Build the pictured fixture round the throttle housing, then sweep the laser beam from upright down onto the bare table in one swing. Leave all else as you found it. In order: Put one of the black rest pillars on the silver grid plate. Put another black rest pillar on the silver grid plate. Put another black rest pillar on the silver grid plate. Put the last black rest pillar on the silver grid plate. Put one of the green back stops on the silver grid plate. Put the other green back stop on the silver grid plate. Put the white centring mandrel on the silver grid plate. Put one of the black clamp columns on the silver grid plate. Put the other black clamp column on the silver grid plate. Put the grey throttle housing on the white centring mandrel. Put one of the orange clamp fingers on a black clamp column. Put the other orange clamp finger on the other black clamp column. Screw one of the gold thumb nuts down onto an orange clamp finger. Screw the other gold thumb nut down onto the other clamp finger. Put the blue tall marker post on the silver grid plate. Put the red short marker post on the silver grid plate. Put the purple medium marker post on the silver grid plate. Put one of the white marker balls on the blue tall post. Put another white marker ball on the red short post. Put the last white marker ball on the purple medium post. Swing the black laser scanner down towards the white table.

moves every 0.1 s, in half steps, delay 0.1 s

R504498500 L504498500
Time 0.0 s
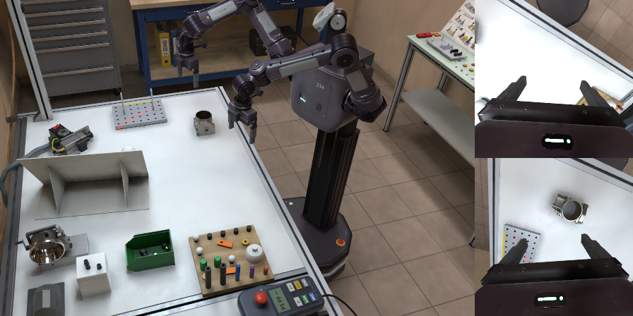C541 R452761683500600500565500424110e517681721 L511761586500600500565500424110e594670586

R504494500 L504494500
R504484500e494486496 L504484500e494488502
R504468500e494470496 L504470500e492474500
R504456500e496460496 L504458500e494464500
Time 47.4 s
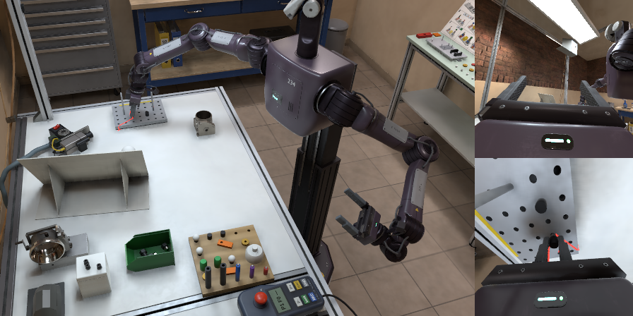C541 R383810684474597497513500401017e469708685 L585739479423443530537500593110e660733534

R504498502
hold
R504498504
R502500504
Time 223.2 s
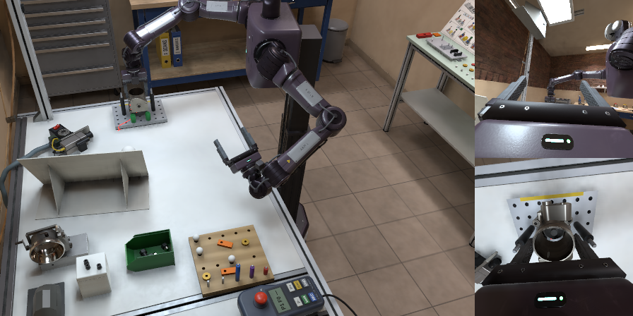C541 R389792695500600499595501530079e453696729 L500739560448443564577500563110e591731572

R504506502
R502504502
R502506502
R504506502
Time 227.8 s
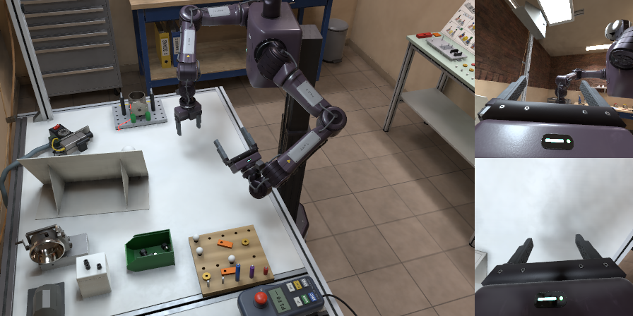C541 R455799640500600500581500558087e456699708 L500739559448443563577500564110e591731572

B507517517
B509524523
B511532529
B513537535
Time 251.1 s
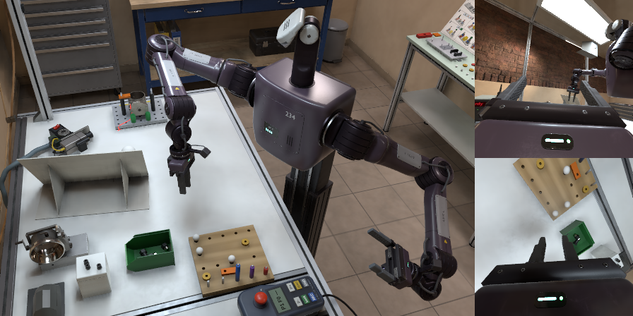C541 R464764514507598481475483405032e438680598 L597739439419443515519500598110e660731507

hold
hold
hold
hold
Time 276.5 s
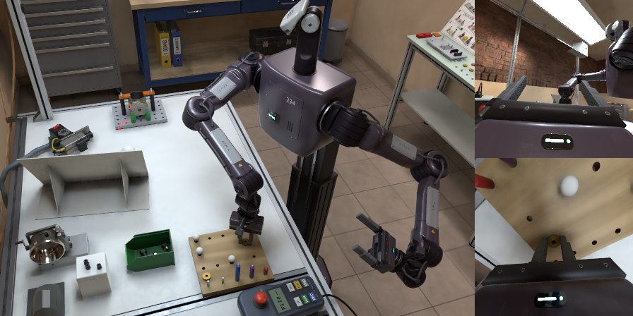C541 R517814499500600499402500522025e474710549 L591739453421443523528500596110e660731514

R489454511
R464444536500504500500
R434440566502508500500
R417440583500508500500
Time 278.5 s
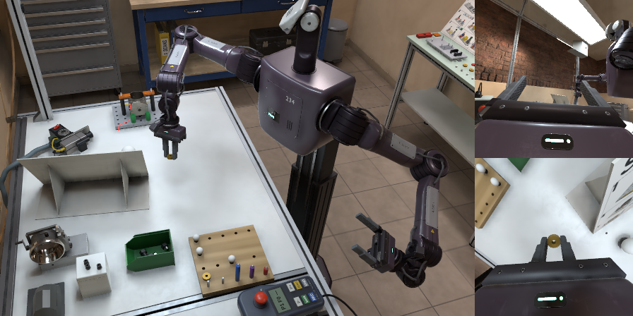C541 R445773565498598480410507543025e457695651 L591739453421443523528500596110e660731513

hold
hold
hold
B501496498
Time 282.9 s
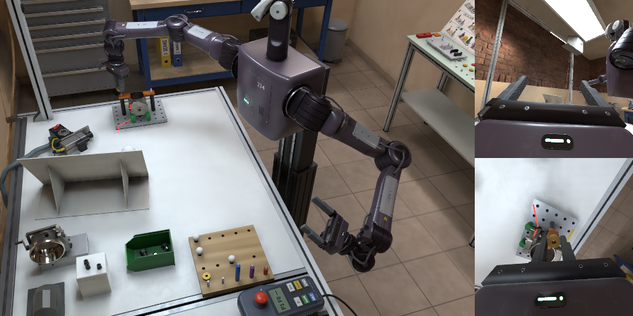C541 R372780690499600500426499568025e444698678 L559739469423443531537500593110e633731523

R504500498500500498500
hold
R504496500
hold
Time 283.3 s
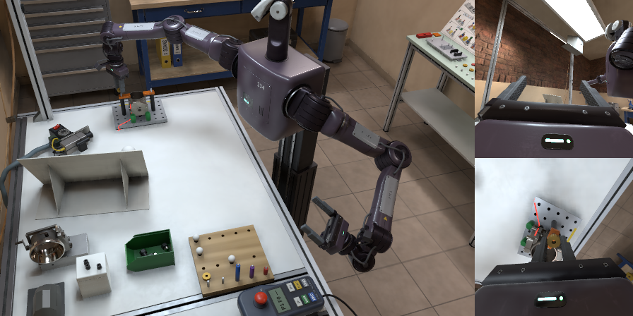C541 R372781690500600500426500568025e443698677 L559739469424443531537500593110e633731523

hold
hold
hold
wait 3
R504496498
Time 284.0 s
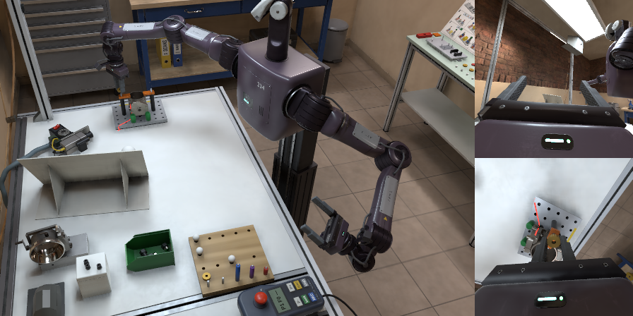C541 R372781690500600500426500568025e443698677 L559739469424443531537500593110e633731523

hold
hold
R504498500
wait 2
R502500500
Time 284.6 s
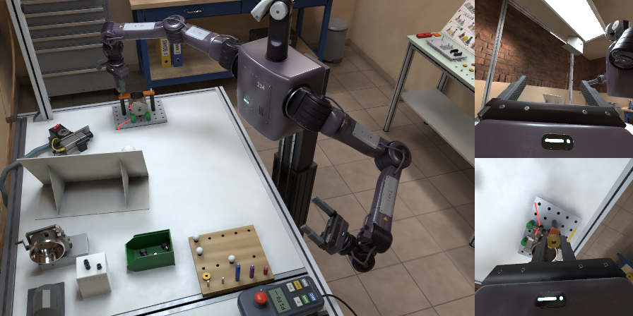C541 R373781690500600500426500568025e444698678 L559739469424443531537500593110e633731523

R502502500
R502504500
R502506500
R502508500
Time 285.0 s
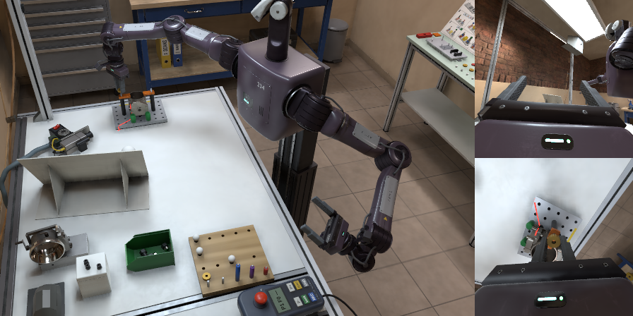C541 R372781690500600500426500568025e443698678 L559739469424443531537500593110e633731523

R504508500
R504506500
R502506500
R502508500
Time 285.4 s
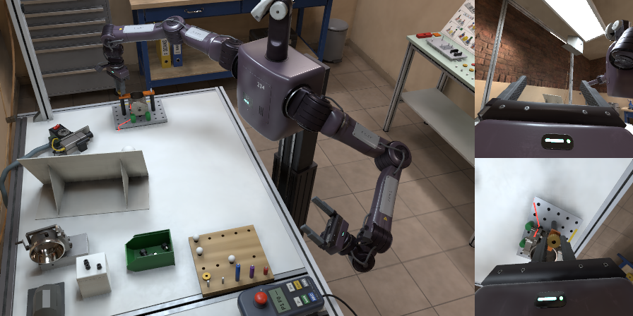C541 R372784690500600500426500568025e443699677 L559739469424443531537500593110e633731523

R504508500
R504508500
R504506500
R504498500
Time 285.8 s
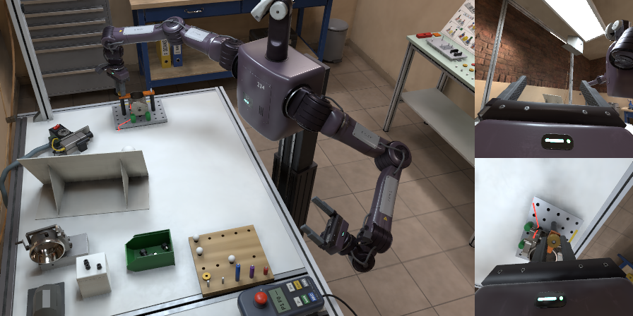C541 R372785690500600500426500568025e443699677 L559739469424443531537500593110e633731523

hold
hold
hold
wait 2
R504498500500516500500
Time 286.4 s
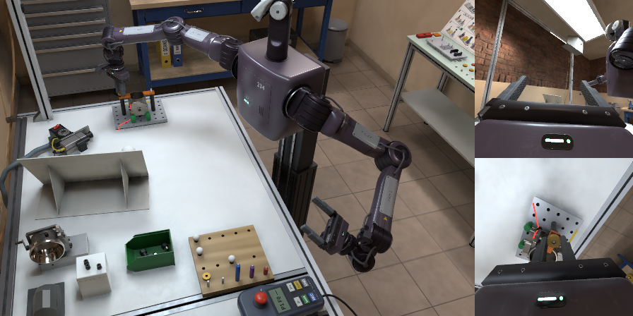C541 R372785690500600500426500568025e443699677 L559739469424443531537500593110e633731523

R504498500500536500500
R504498500500564500500
R504498500500590500500
R504498500500600500500
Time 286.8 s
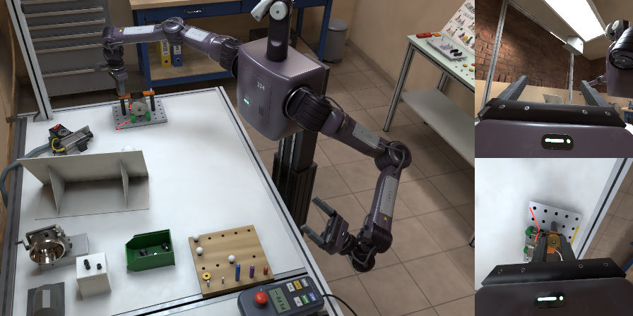C541 R372785690500600500447500585025e443699677 L559739469424443531537500593110e633731523

R504498500500602500500
R504498500500602500500
R504498500500602500500
R504498500500602500500
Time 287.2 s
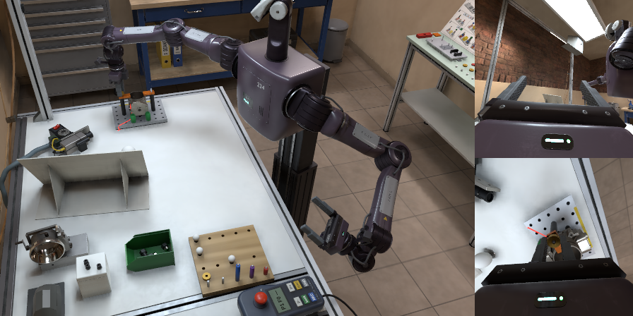C541 R372785690500600500521500598025e443701677 L559739469424443531537500593110e633731523

R504498500500602500500
R504498500500602500500
R504498500500602500500
R504498500500602500500
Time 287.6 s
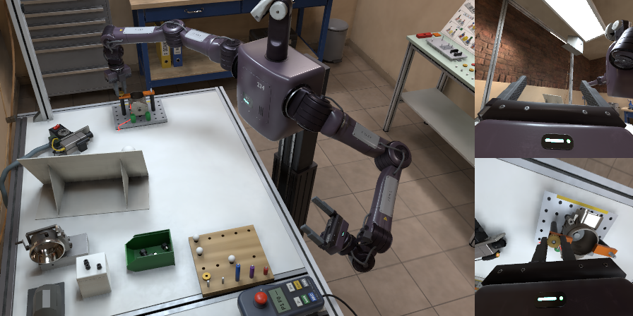C541 R372785690500600500584500555025e443702677 L559739469424443531537500593110e633731523

R504498500500600500500
R504496500500600500500
R504496500500602500500e496498500
R504496500500602500500
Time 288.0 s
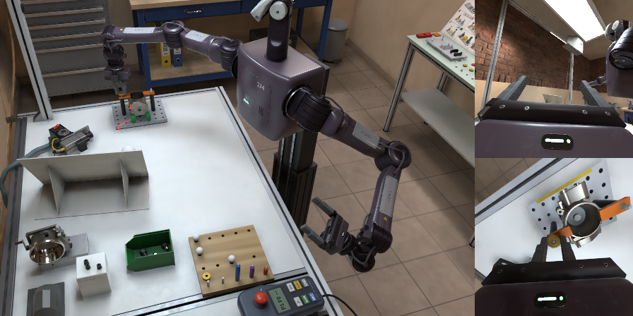C541 R372786690500600500596500472025e443703677 L559739469423443531537500593110e633731523

R504496500500602500500
R504496500500602500500
R504496500500602500500
R504496500500602500500
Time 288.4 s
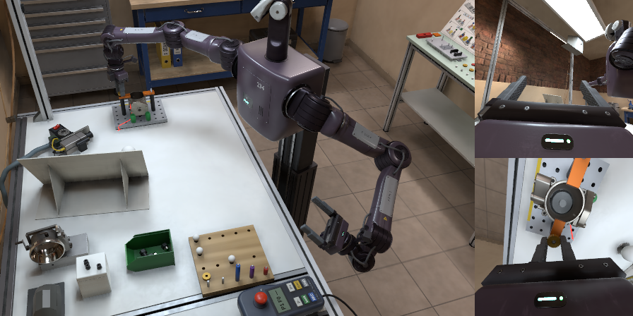C541 R372786690500600500557500418025e443703677 L559739469423443531537500593110e633731523

R504496500500602500500
R504496500500602500500
R504496500500602500500
R504496500500602500500
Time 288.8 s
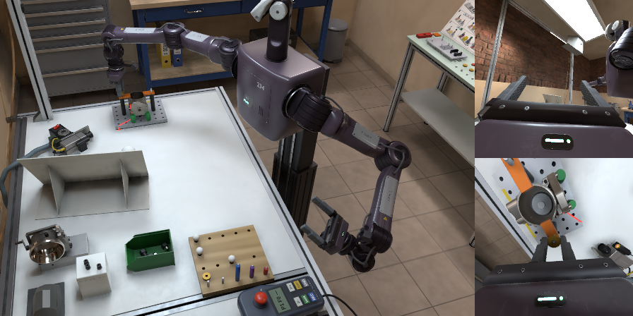C541 R372786690500600500474500403025e443704677 L559739469424443531537500593110e633731523

R504496500500602500500e498498498
R504496500500602500500
R504496500500598500500
R504496500500576500500
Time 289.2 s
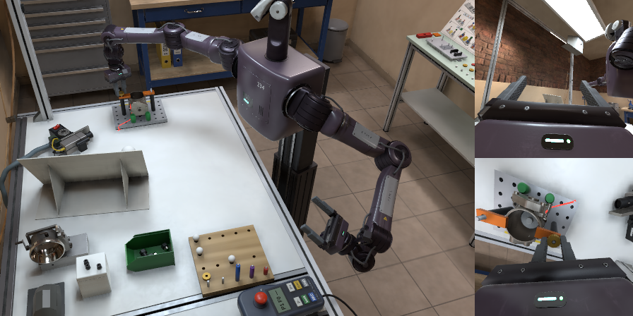C541 R372786690500600500414500449025e443705677 L559739469424443531537500593110e633731523

R504496500500548500510
R504496500500524500500
hold
hold
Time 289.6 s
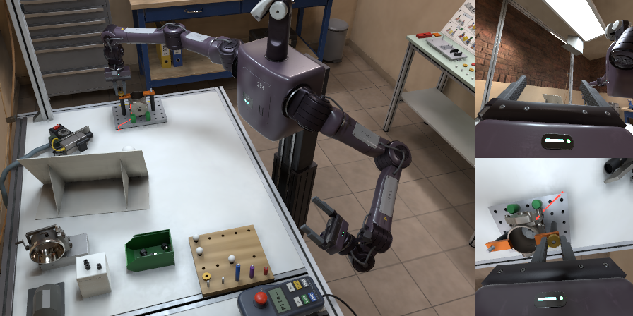C541 R372786690500600500402500478025e443705677 L559739469424443531537500593110e633731523

R502498498500496500500
R502500498500482500500
R502500498500464500500
R502498498500436500500
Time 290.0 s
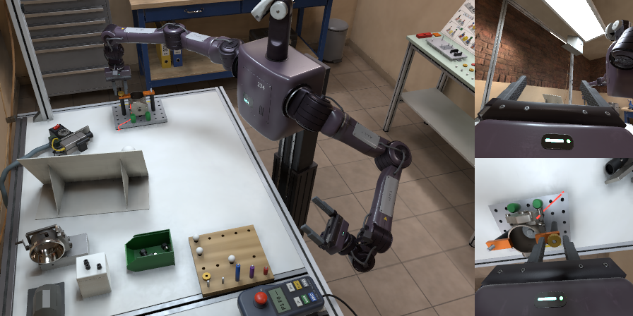C541 R372786690500600500404500473035e443705677 L559739469424443531537500593110e633731523

R502496498500412500500e500492498
R504498500500400500500
R504498500500398500500
R504498500500398500500
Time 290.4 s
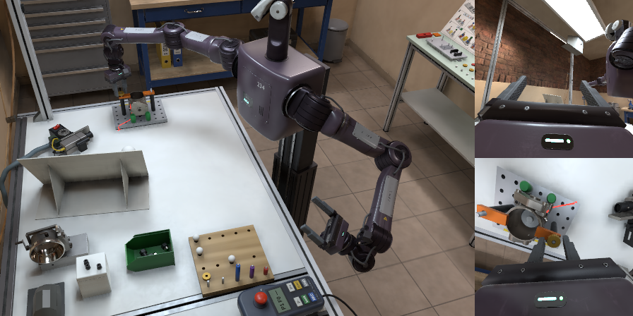C541 R372786690500600500436500423035e443704677 L559739469424443531537500593110e633731523

R502498500500398500500
R502498500500398500500
R502498500500398500500
R504498500500398500500
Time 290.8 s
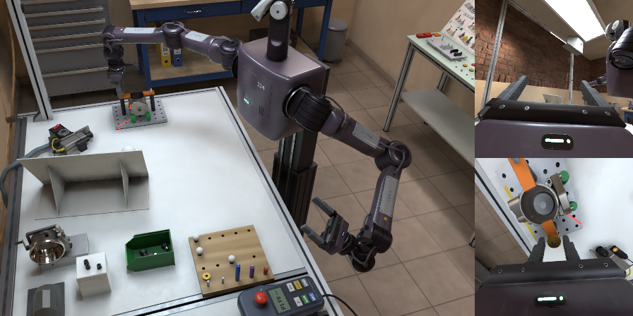C541 R372786690500600500518500402035e442703676 L559739469424443531537500593110e633731523

R504498500500398500500
R502498500500398500500e498490498
R502498500500396500500
R502496498500398500500
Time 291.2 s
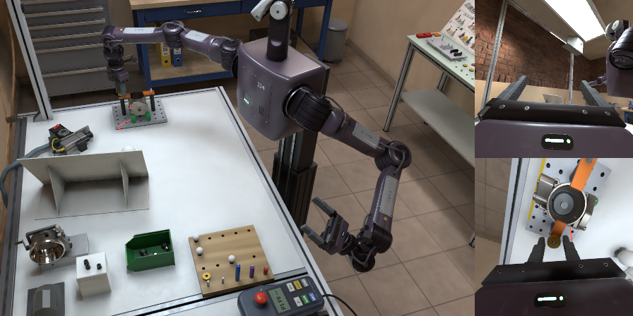C541 R372786690500600500582500443035e442702676 L559739469424443531537500593110e633731523

R504498500500398500500
R502498500500398500500
R502498500500398500500
R502498500498398500500
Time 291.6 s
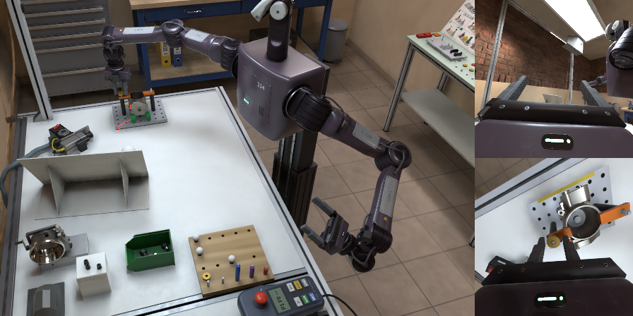C541 R372786690501600500599499517035e442701676 L559739469424443531537500593110e633731523

R504498500498398500500
R502498500500398502500
R502498500500398502500
R504496500500398500500
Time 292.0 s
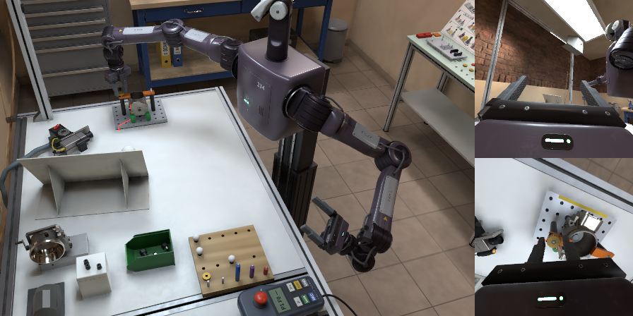C541 R372786690500600500558500581035e443701677 L559739469424443531537500593110e633731523

R504496500500398500500
R502498500500398500500e498490498
R502498500500398500500
R502498498500398500500
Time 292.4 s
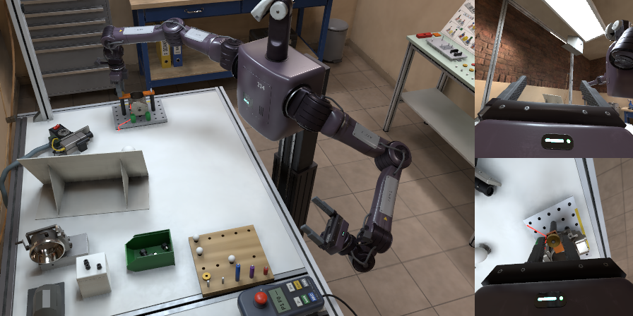C541 R372785690500600500484500599035e443699677 L559739469424443531537500593110e633731523

R504498500500402500500
R502498500500424502500
R502498500500452502500
R504498500500476500500
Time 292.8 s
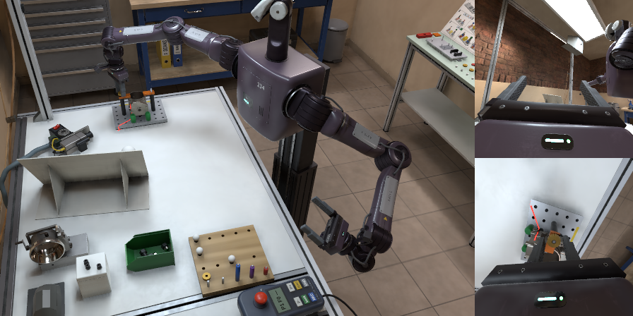C541 R372786690499600500429499570035e443699677 L559739469424443531537500593110e633731523

hold
hold
R502498500500502500483
hold
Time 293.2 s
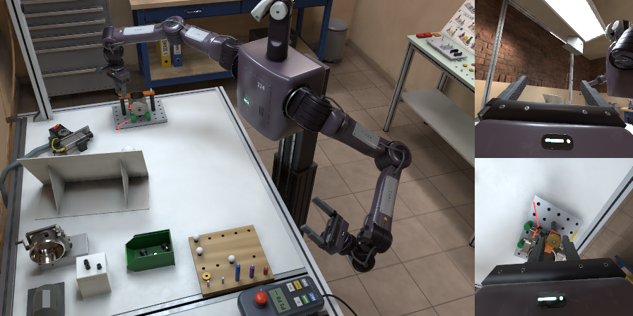C541 R372786690500600500424500565035e443699677 L559739469424443531537500593110e633731523

hold
hold
hold
hold
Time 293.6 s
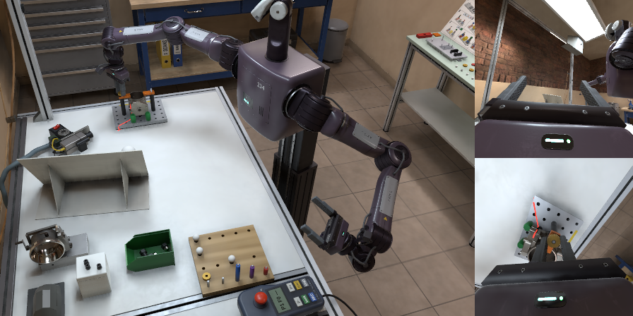C541 R372786690500600500424500566025e443699677 L559739469424443531537500593110e633731523

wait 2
R504498500500516500500
R504498500500536500500
R504498500500564500500
R504498500500588500500
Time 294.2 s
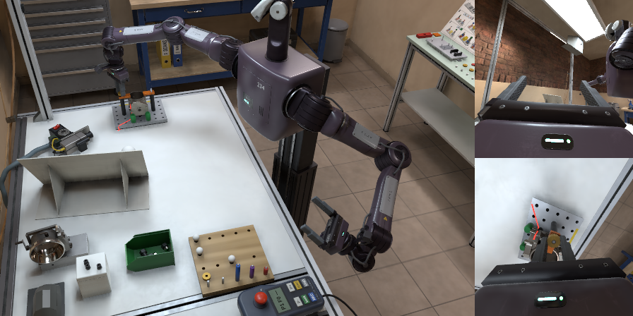C541 R372786690500600500434500575025e443699677 L559739469424443531537500593110e633731523

R504498500500600500500
R504498500500602500500
R502498500500602500500
R502498500500602500500
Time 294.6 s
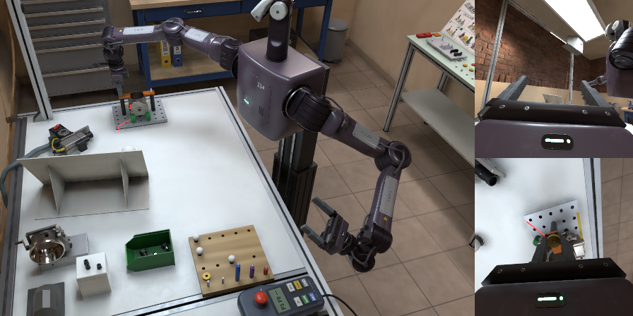C541 R372786690500600500499500600025e443700677 L559739469424443531537500593110e633731523

R502498500500602500500
R504498500500602500500e502496500
R504498500502602500500
R504498500500602500500
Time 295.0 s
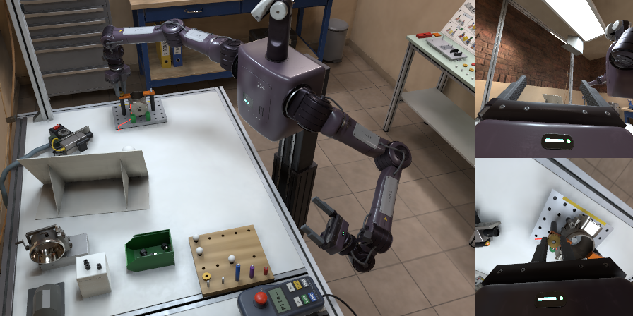C541 R372786690500600500569500572025e443701677 L559739469424443531537500593110e633731523

R504498500500602500500
R504498502500602500500
R504498502500602500500
R504498502500604500500
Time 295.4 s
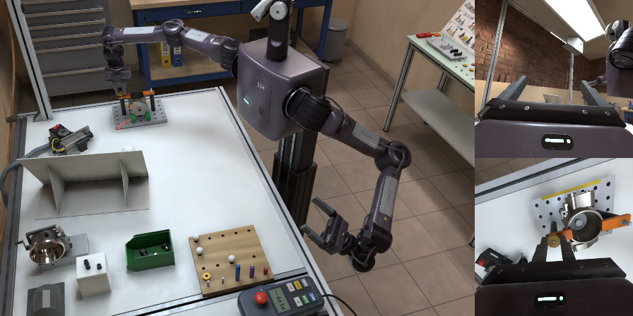C541 R372786690500600500600500493025e443702677 L559739469424443531537500593110e633731523

R504498500500604500500
R504498500500602498500
R504498500500602498500
R504498500500602500500
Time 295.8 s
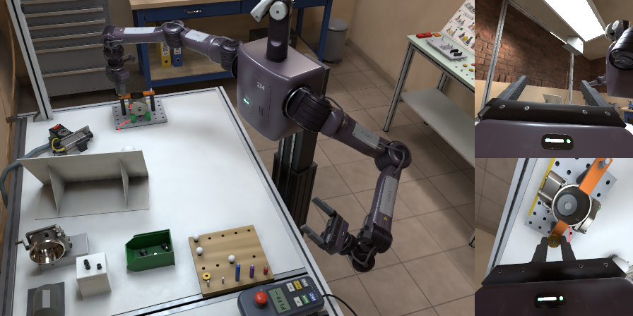C541 R372786690500600500573500432025e443703677 L559739469424443531537500593110e633731523

R504498500500602500500
R506498500500602500500
R506498500500602500500
R506498500500602500500
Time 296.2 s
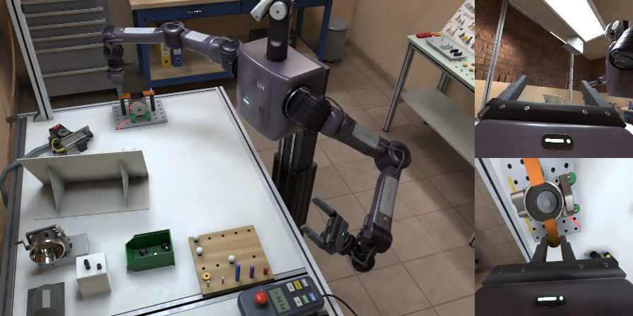C541 R372786690500600500495500400025e443704677 L559739469424443531537500593110e633731523

R504498500500602498500e497496492
R504498500500602498500 Le500500498
R504496500500602500500e498504496
R504498500500598500500
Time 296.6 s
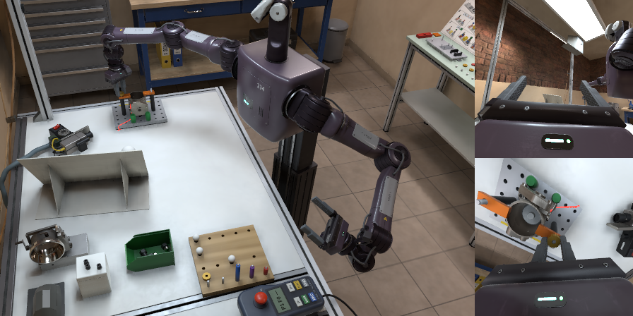C541 R372786690500600500426500433025e443704677 L559739469424443531537500593110e633731523

R504498500500574500500
R504498500500548500510
R504498500500524500500
hold
